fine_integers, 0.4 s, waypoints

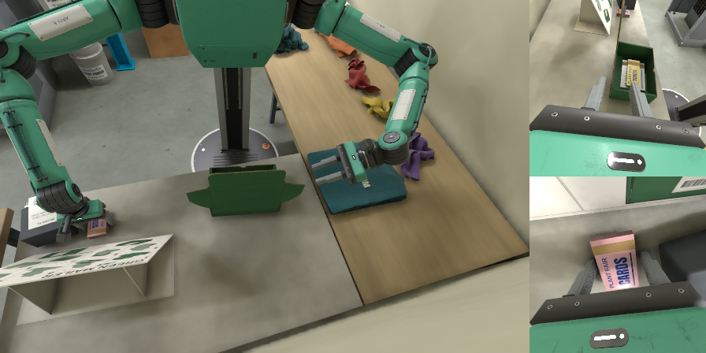R 596 -492 16, 0 0 -100, 13 -99 0, 71. L 600 211 247, 0 -86 -50, -100 0 -1, 38. Base. Camera 957 -41 863, -50 13 -85, 13 99 8
59579,-49166,1640,31310,2056,-72,7076,59959,21136,24734,15853,-15933,9182,3835,0,0,0

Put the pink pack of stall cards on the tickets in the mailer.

59541,-49248,1617,31314,2054,-69,5176,59982,21122,24717,15856,-15930,9174,3835,1,0,5
